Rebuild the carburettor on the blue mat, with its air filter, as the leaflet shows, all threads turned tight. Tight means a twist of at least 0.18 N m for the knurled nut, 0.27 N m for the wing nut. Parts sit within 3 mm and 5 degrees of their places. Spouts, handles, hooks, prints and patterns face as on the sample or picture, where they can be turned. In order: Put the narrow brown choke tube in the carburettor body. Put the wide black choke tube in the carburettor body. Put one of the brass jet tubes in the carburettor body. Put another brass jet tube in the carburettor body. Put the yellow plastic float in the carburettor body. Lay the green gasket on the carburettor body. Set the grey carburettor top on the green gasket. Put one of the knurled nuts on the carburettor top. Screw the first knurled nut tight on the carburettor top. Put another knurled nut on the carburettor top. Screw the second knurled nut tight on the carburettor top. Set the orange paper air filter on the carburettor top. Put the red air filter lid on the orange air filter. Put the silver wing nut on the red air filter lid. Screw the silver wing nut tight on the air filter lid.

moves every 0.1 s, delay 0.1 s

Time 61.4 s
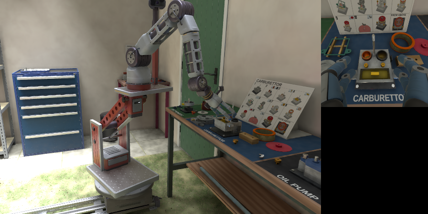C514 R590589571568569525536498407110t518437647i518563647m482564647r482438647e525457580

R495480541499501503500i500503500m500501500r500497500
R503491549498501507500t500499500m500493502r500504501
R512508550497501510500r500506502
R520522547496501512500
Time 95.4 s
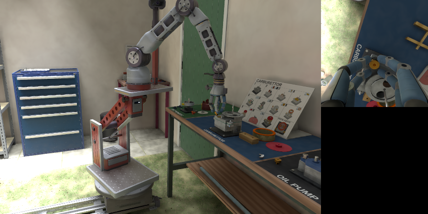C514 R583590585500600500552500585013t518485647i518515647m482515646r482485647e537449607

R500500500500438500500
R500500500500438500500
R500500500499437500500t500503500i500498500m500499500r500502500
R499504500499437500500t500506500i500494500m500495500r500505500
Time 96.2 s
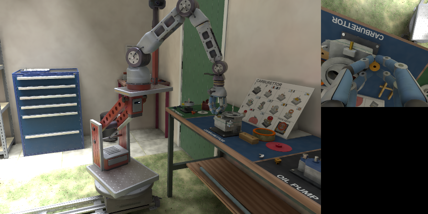C514 R583592585500600500447501585000t518493647i518508647m482509647r482492647e538450607

R500500500500562500500t500501499m500495500r500504500
R500500500500562500500t500511495i500486493m500488494r500512494
R500500500500562500500t500519490i500476486m500477487r500522487
R500500500500563500500t500525485i500468478m500469479r500531479
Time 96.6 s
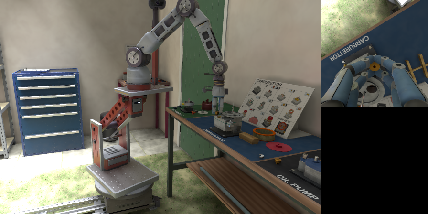C514 R583592585500600500532500595000t518495647i518505647m482506646r482495646e538450607

R500500500500563500500t500524486i500468479m500470480r500530480
R500500500500562500500
R500499500500562499500m500471481
R500499500500562499500
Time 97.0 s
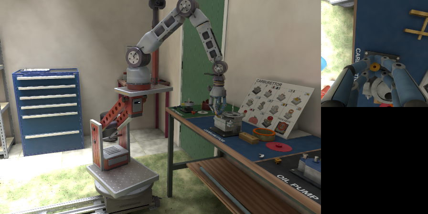C514 R583592585500600500594500533000t519495646i518505647m482505646r482495646e538450607

R500499500500563500500
R500500500500563500500
R500500500500562500500
R500499500500562500500
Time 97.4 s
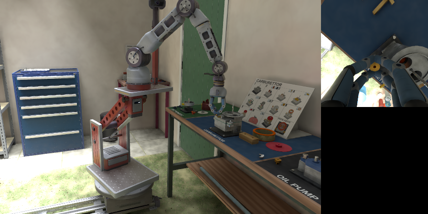C514 R583592585500600499585499447000t519496646i518505647m482505646r482496646e538450607

R500499500500562500500
R500499500500562500500
R500500500500563499500
R500500500500563500500
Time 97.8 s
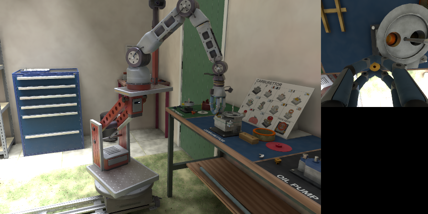C514 R583592585500600500511500401000t519495646i518505647m482505646r482496646e538450607

R500499500500562500500
R500500500500562500500
R500499500500562500500
R500499500500562500500
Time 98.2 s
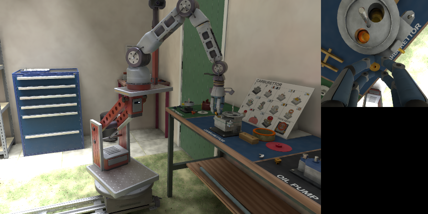C514 R583592585500600500429500429000t519495646i518505647m482505646r482496646e538450607

R500499500500563500500t500522487i500469480m500471482r500529482
R500500500500563500500t500515491i500477486m500479488r500521488
R500500500500558500500t500501497i500495495m500495496r500504496
R500499500500537500500t500492500i500508500m500507501r500492501
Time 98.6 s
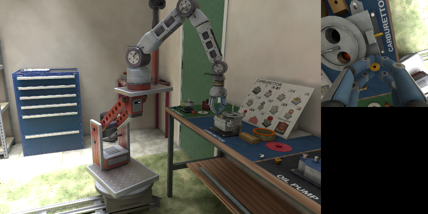C514 R583592585500600500400500509000t519494646i518505646m482506646r482495646e538450607

R500499500500515500500t500491501i500509501m500508501r500491501
Rt500493501i500508501
Ri500505501m500504501r500495501
R500500500500495500500i500502500m500502500r500498500
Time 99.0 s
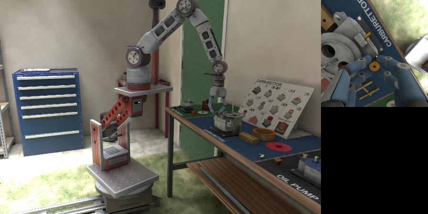C514 R583592585501600500403501523012t519486647i518514647m482513647r482486647e538450607

R500496500500475500500
R500493500500452500500
R500494500500440500500
R500498500500438500500
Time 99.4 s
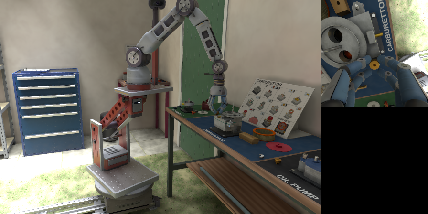C514 R583590585500600500406500466013t519485647i518515647m482514647r482486646e537449607

R500500500500438500500
R500500500500438500500
R500500500500438500500
R499500500500438500500
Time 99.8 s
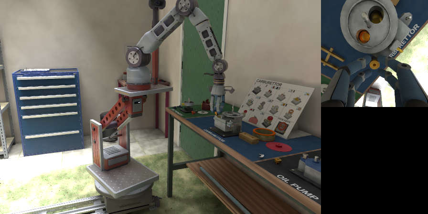C514 R583590585500600500467500405013t519485647i518515647m482514647r482486646e537449607

R500500500500438500500
R500500500500438500500
R500500500500437500500
R500500500500437500500
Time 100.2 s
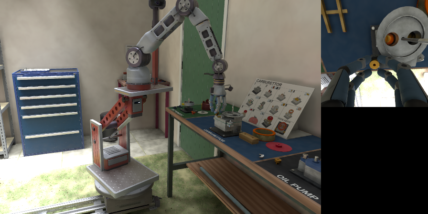C514 R583590585500600500554500416013t519485647i518515647m482514647r482486646e537449607

R500500500500438500500
R500500500500438500500
R500500500500438500500
R500500500500438500500
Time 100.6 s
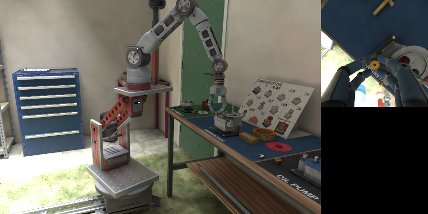C514 R583590585500600500599500490013t519485647i518515647m482514647r482486646e537448607

R500500500500438500500
R500500500500438500500
R501500500500438500500
R501500500500437500500
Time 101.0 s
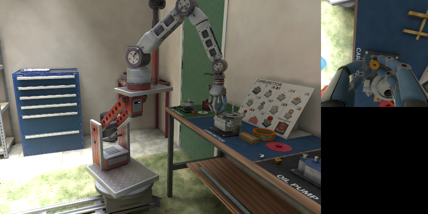C514 R583590585501600500570500571013t519485647i518515647m482514647r482486646e537448607

R500500500500437500500
R500500500500438500500
R500500500499438500500
R500501500499438500500t500502500i500498500m500498500r500501500
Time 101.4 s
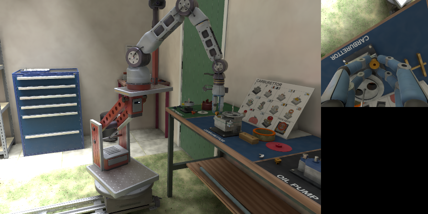C514 R583590585501600500488500599013t519485647i518515647m482514647r482486646e537449607

R500504500500438500500t500505500i500495500m500495500r500505500
R500507500500446500500
R500505500500487500500t500505500i500495500m500495500r500505500
R500502500500533500500t500505500i500495500m500495500r500505500
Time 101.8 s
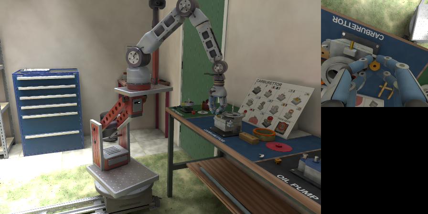C514 R583592585501600500432501574003t519491647i518510647m482510647r482490647e538450607

R500501500500557500500t500505500i500495500m500495500r500505500
R500500500500562500500t500501499i500499499m500498499r500501499
R500500500500562500500t500510495i500486493m500486493r500513493
R500500500500562500500t500518490i500475486m500474485r500525486
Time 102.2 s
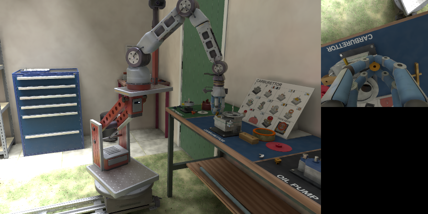C514 R583592585500600500511500599000t519494646i518506646m482506646r482494646e538450607

R500500500500562500500t500523487i500469480m500468480r500531481
R500500500500563500500i500470481
R500500500500563500500m500470481
R500499500500562500500
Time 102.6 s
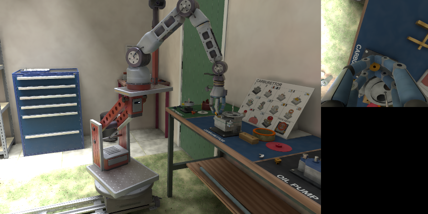C514 R583592585500600499585500553000t519496646i518505646m482505646r482495645e538450607

R500499500500562500500
R500500500500562499500
R500500500500563499500
R500499500500563500500
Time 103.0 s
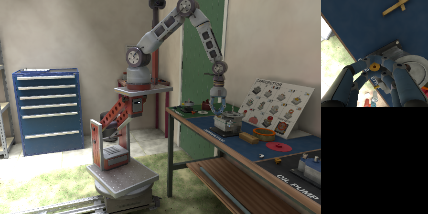C514 R583592585501600499594499467000t519496646i518505646m482505646r482495645e538450607

R500499500500562500500
R500500500500562500500
R500500500500562500500
R500500500500562500500
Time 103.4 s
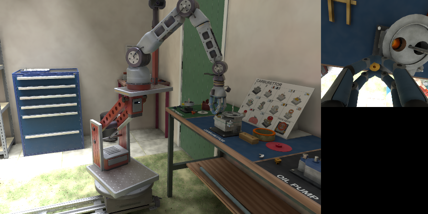C514 R583592585500600500533500406000t519496646i518505646m482505646r482495645e538450607

R500499500500562499500
R500499500500563499500
R500499500500563500500
R500500500500562500500
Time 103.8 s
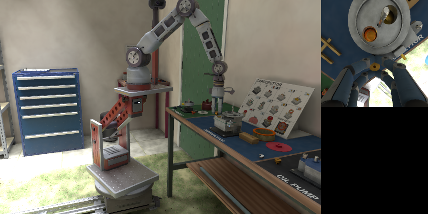C514 R583592585500600500447500415000t519496646i518505646m482505646r482495645e538450607

R500500500500562500500
R500499500500562500500t499520488r500529482
R500499500500563500500t499514492i500479488m500479488r500521488
R500499500500554500500t500501498i500495497m500495497r500504497
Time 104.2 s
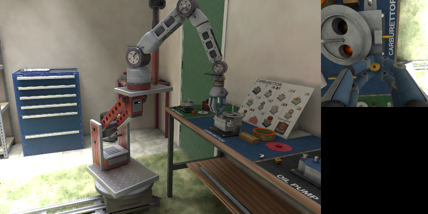C514 R583592585500600500401500489000t519495646i518505646m482505646r482495645e538450607

R500496500500512500500t500491501i500508501m500508501r500492501
R500493500500467500500t500491501i500509501m500509501r500491501
R500494500500443500500i500508501
R500497500500438500500
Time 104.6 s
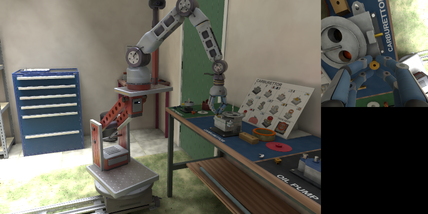C514 R583590585500600500406500466011t519486647i518513646m482513647r482487646e537449607

R500499500500438500500
R500500500500438500500
R500501500500438500500
R500500500500438500500
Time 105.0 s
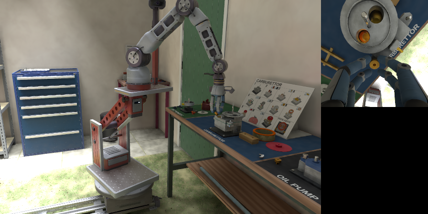C514 R583590585500600500468500405013t519485647i518514647m482515647r482486646e537449607

R500500500500438500500
R500500500500438500500
R500500500500438500500
R500500500500437500500
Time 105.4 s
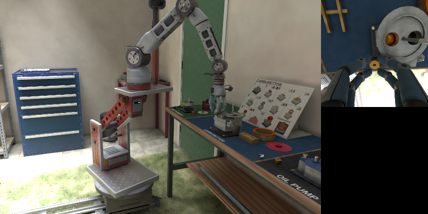C514 R583590585500600500553500415013t519485647i518514647m482515647r482486646e537449607

R500500500500437500500
R500500500500438500500
R500500500500438500500
R500500500500438500500
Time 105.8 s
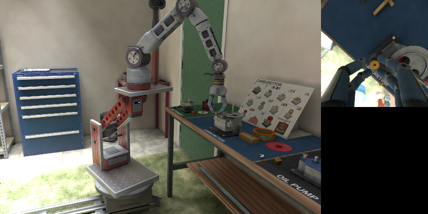C514 R583590585501600500599499490013t519485647i518514647m482515647r482486646e537449607

R500500500500438500500
R500500500500438500500
R500500500500438500500
R500500500500438500500
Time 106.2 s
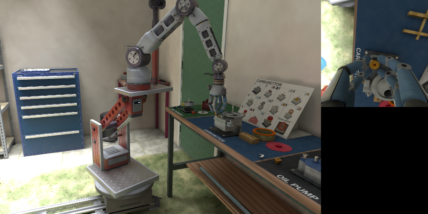C514 R583590585501600500570500571013t519485647i518514647m482515647r482486646e537449607

R500500500499437500500
R500500500499437500500
R501500500500438500500
R501500500500438500500t500502500i500498500m500497500r500502500
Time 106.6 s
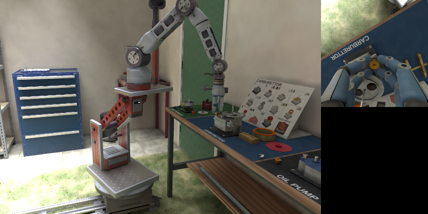C514 R583590585501600500488500599013t519485647i518514647m482515647r482486647e537449607

R500504500500438500500t500506500i500495500m500494500r500505500
R499507500500442500500
R500506500500463500500t500506500i500495500m500494500r500505500
R500502500500485500500t500506500i500495500m500494500r500505500
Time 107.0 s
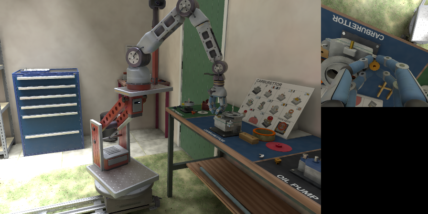C514 R583592585501600500423500564002t519492647i518510647m482509647r482491647e538450607

R500500500i500495500r500505500
Rt500504498i500495498m500494497r500505498
R500500500500504500500t500511495i500484493m500483492r500516493
R500500500500525500500t500517491i500476487m500476486r500523487
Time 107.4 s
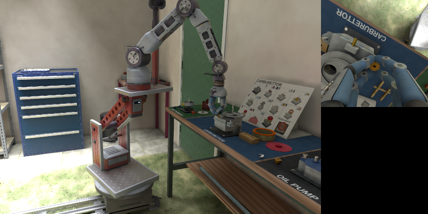C514 R583592585500600500422500563000t519495647i518507647m482506647r482493647e538450607

R500500500500548500500t500517491i500476487m500475486r500524487
R500500500500560500500
R500500500500562500500t499518490i500474485m500473484r500525485
R500500500500562500500t499520488i500471482m500471481r500528482
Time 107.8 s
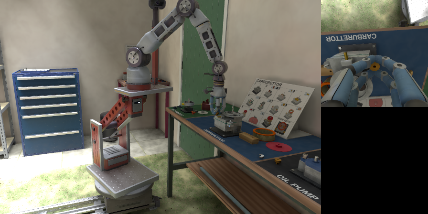C514 R583592585501600500488500599000t519496646i518506647m482505647r482494646e538450607

R500500500500562500500t499522487i500468480m500468479r500531480
R500500500500563500500
R500499500500563500500
R500499500500562500500
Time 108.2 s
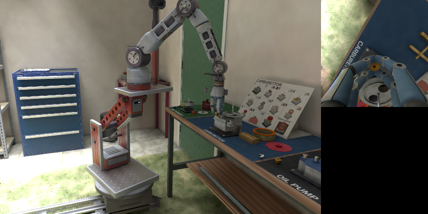C514 R583592585501600499571500571000t519496646i518506646m482505646r482495646e538450607

R500500500500562500500
R500500500500562500500
R500499500500562500500
R500499500500563500500
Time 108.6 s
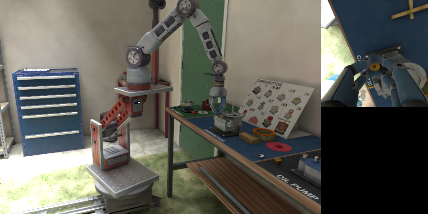C514 R583592585500600499599500489000t519496646i518506646m482505646r482495646e538450607

R500500500500563499500
R500500500500562499500
R500499500500562500500
R500500500500562500500
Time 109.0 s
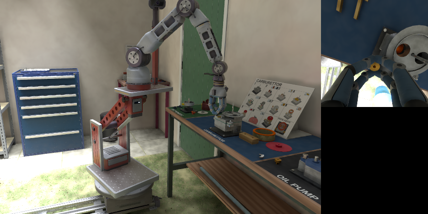C514 R583592585500600499553499415000t519496646i518506646m482504646r482495646e538450607

R500500500500562500500
R500499500500563500500
R500500500500563500500
R500500500500562499500
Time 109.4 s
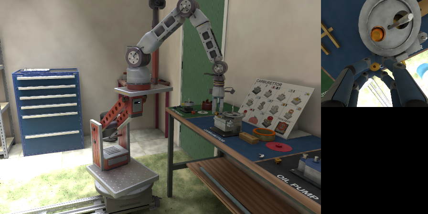C514 R583593585500600500467500406000t519496646i518506646m482504646r482495646e538450607

R500499500500562499500
R500499500500562500500
R500500500500562500500t500521487i500469480m500469480r500530481
R500500500500562500500t500514491i500477486m500477486r500522487
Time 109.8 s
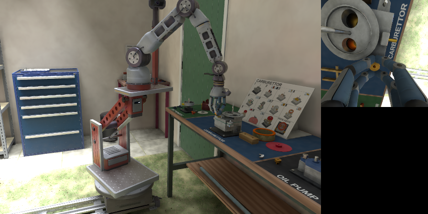C514 R583593585501600500406500467000t519496646i518506646m482504646r482495646e538450607

R500499500500555500500t500500497i500494495m500495495r500505496
R500496500500513500500t499491500i500507500m500508500r500492500
R500492500500467500500t499491501i500509501m500509501r500491501
R500493500500443500500m500508501
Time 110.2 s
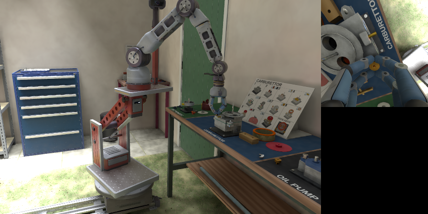C514 R583591585501600500401501488006t518489646i518511646m482510646r482489646e537449607

R500497500500438500500
R500500500500438500500
R500500500500438500500
R500500500500438500500
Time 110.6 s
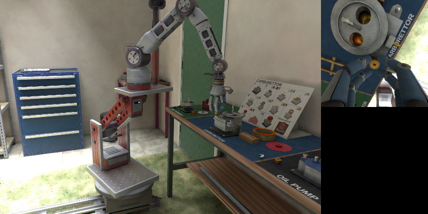C514 R583590585501600500447500415012t518486647i518514647m482515646r482486647e537449607

R500500500500437500500
R500500500500437500500
R500500500500438500500
R500500500500438500500
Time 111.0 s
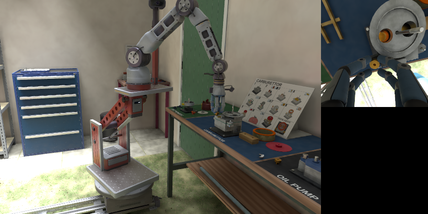C514 R583590585500600500534500406013t518486647i518514647m482515646r482486647e537449607

R500500500500438500500
R500500500500438500500
R500500500500438500500
R500500500500438500500
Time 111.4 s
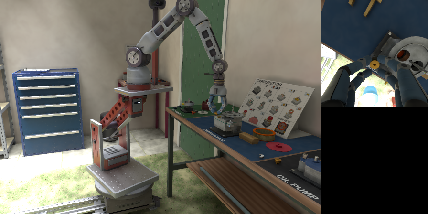C514 R583590585500600500595500467013t518486647i518514647m482515646r482486647e537449607

R500500500500438500500
R500500500500437500500
R500500500500437500500
R500500500500438500500
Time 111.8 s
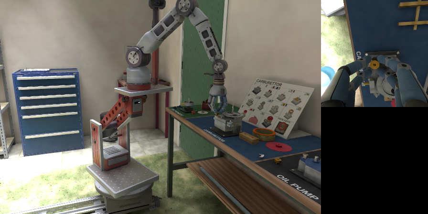C514 R583590585500600500584500554013t518486647i518514647m482515646r482486647e537449607

R500500500500438500500
R500500500500438500500
R500500500499438500500
R500500500499438500500
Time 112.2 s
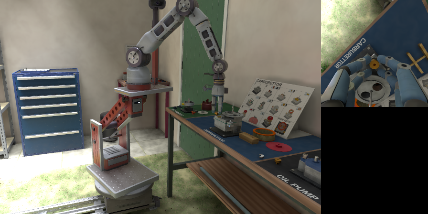C514 R583590585500600500511500599013t518486647i518514647m482515646r482486647e537449607

R500501500500437500500t500502500i500498500m500499500r500502500
R501504500500437500500t500505500i500495500m500495500r500505500
R500507500500446500500t500505500i500495500r500505500
R500505500500488500500t500505500i500495500m500495500r500506500
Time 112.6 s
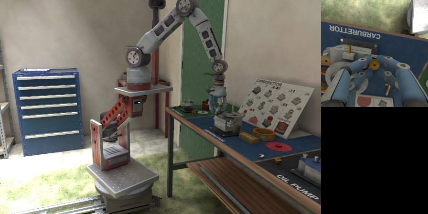C514 R583592585500600500431501573005t518490647i518511647m482511647r482489647e538450607

R500502500500533500500t500505500i500495500m500495500r500506500
R500500500500557500500t500505500i500495500m500495500r500505500
R500501500500562500500t500502499i500499499m500499499r500502499
R500500500500563500500t500510495i500486493m500486493r500514493
